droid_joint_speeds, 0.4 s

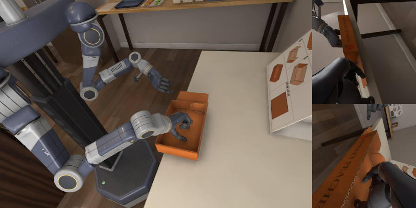R joints 19 35 -53 87 45 -64 -66, 534 17 16, 52 2 -85, -3 100 0, 26, tips 14 19 124, 15 76 125, 6 44 74, -10 40 66, -21 39 60. L joints 46 -24 -4 123 55 -71 -134, 388 267 17, 75 31 -58, -39 92 -1, 29, tips 15 -16 124, 15 -78 126, 6 -44 74, -10 -40 66, -21 -39 60. Torso joints 584. Base. Camera 661 -337 600, -38 59 -72, 91 36 -19

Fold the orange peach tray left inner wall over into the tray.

[0.00, 0.00, 0.00, 0.00, 0.00, 0.00, 0.00, 0.64, 0.000, -0.002, -0.002, 0.000, 0.000, 0.000, 0.000, 0.000, 0.000, 0.000, 0.000, 0.000, 0.000, 0.000, 0.000, -0.09, 0.29, -0.18, -0.39, -0.09, 0.28, 0.07, 0.69, 0.000, 0.000, 0.000, 0.000, 0.000, 0.000, 0.000, 0.000, 0.000, 0.000, 0.000, 0.000, 0.000, 0.000, 0.000, 0.000, 0.000, 0.000, 0.000]
